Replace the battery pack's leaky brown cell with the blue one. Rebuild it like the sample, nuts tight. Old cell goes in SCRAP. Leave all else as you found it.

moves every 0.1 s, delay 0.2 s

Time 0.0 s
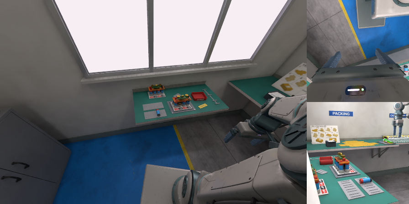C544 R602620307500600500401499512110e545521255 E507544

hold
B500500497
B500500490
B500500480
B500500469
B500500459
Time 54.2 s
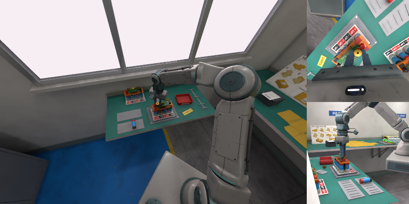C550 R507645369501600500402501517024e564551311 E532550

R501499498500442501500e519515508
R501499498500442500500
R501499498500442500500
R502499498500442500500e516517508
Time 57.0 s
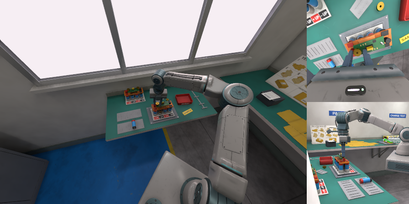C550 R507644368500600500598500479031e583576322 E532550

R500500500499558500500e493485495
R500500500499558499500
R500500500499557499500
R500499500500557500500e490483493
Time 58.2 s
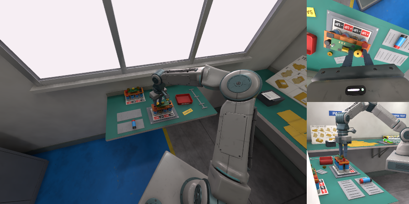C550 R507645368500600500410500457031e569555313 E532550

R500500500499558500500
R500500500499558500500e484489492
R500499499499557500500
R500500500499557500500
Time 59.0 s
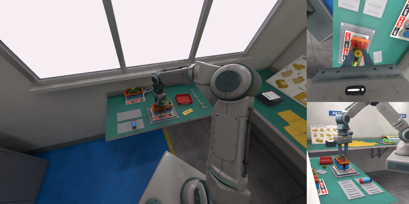C550 R507645368500600500465500594031e555546307 E532550

R500500499500556500500e485494494
R500500500500549500500
R501500500500539500500
R500500500500523500500
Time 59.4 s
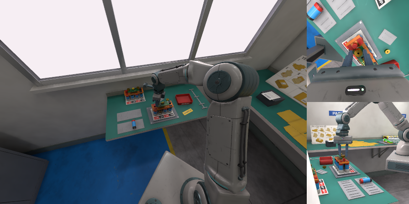C550 R507645368500600500541500591031e549543304 E532550

hold
hold
R501500500500499500488
hold
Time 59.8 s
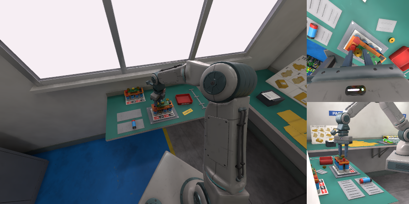C550 R507645368500600500558500581031e547542304 E532550

hold
hold
R500500500500500500495
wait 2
R500500500500486500500
R500500500500470500500
R500500500500456500500
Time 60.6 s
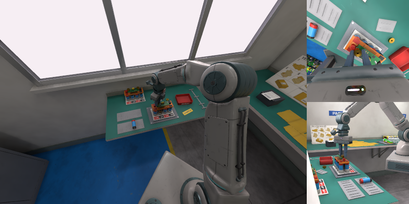C550 R507645368500600500557500582023e548542304 E532550

R500500499500447500500e517507507
R500500499500443500500
R500499499500442500500
R500499499500442500500e519509508
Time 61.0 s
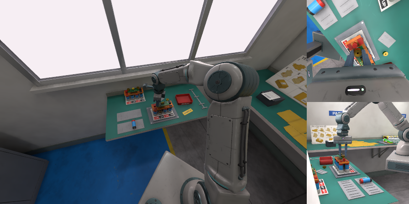C550 R507644368500600500495500600023e554545306 E532550

R500499499500442501500
R500499499500442501500
R500499498501442500500
R500499498501443500500e518512508
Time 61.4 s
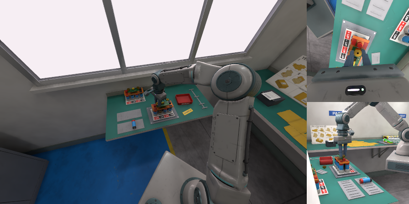C550 R507645369500600500423500563023e561549309 E532550

R501499498500443500500
R501499498500442500500
R501499498500442500500
R501499498500442500500e518516508
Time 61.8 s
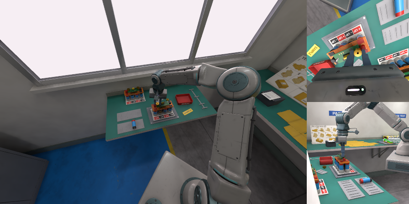C550 R507645369500600500401501487023e567554313 E532550

R502499498500442500500
R502499499500442500500
R502499498500442500500e515518508
R502499499500442500500
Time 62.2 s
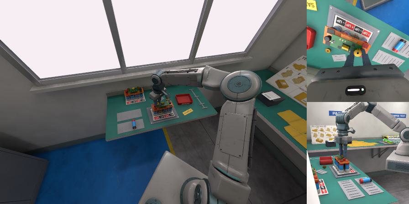C550 R507645368500600501443501418023e574560316 E532550

R502498499500443500500
R502498499501443500500e511517507
R502498499501442500500
R502499500501442500500e510518507
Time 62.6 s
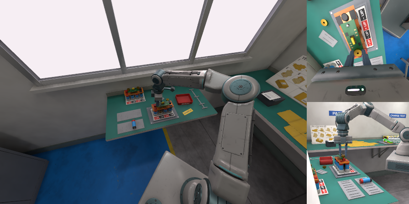C550 R507645368500600500522500402023e579567319 E532550

R502499500501442500500
R501499500501442500500e508517505
R501498501502442500500
R501498501502442501500e507517505
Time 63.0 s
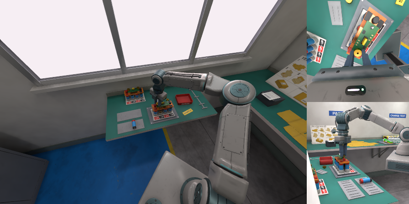C550 R507645368500600499587500450023e582575322 E532550

R501498501501444501500
R501499500501451500500
R501499500501461500510e503510503
R501498500501477501508
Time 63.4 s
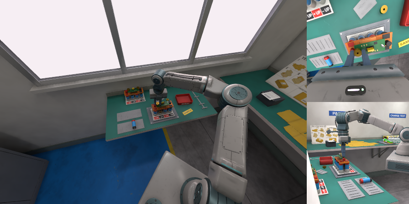C550 R507645368500600500596500528023e584580324 E532550

hold
R499500499500499500500
R499501499499502500500
R500500500499514500500
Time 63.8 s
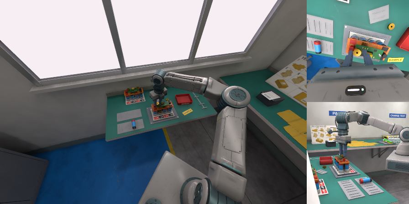C550 R507644369500600501584500554031e585582324 E532550

R500499500500530500500
R500499500500544500500e497489497
R500500499499552500500
R501501500499557500500e494486496
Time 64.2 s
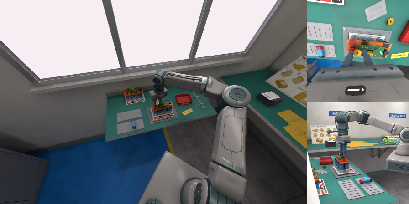C550 R507644368500600500596500528031e584579323 E532550

R500500500499558500500
R500500500499558500500e493485495
R500499500499558500500
R500500500499558499500e492484494
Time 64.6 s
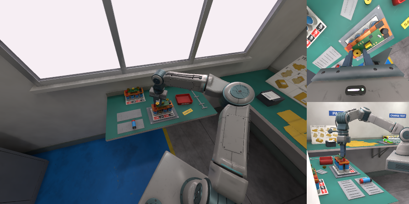C550 R507644368500600500587500450031e582573321 E532550

R500500500499557499500
R500500500499557500500e491484494
R500500500500558500500
R500500499500558500500e489483493
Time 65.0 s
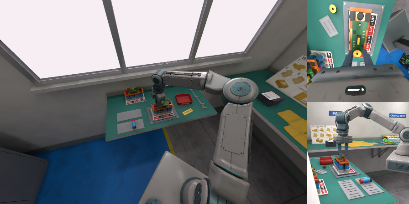C550 R507644368500600500522500403031e578566319 E532550

R500500499499558500500
R500500500499558500500
R500500501499558500500e486485492
R499499500499557500500
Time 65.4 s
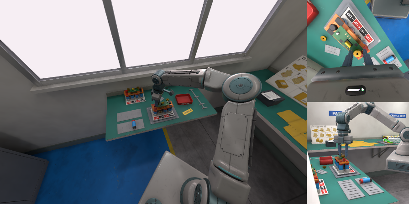C550 R507645368500600500443500418031e572559315 E532550

R501500500499557500500e486487493
R500500499500558500500
R500500499500558500500
R500500500499558500500e485488493
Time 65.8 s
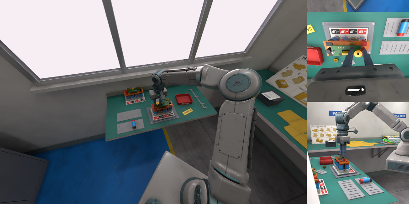C550 R507644369500600500401500486031e566552312 E532550

R501500500499557500500
R501501500499557500500
R500499500500558500500e483491492
R500499500500558500500
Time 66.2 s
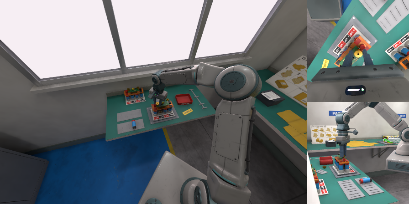C550 R507645368500600500423500563031e559548309 E532550

R501500500499558500500
R500500500499557500500e483493494
R499500500500556500500
R500500500500549499500
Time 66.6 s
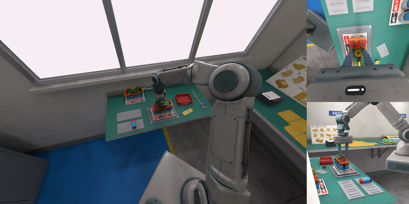C550 R507644368500600500495500600031e552544306 E532550

R500500499500539500500
R501500500500523500500e497499499
R501500500
hold
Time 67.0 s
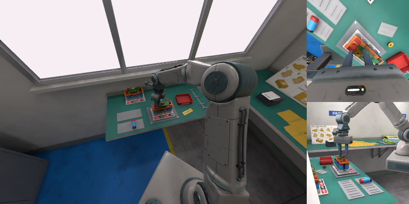C550 R507645368500600500556500583031e548542304 E532550

R499500500500499500488
hold
hold
hold
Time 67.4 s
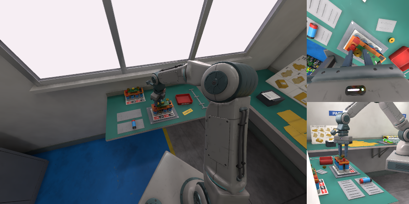C550 R507645368500600500558500581024e548543304 E532550

R500500500500500500494
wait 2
R500500500500486500500
R500500500500470500500
R500500500500455500500
R500499499500447500500
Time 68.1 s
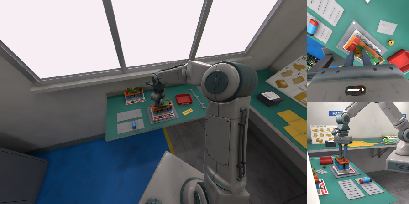C550 R507645368500600500541500591024e549543305 E532550

R500499499500443500500e518507507
R500499499500443500500
R500499499500443501500
R500499499500442501500e519510507
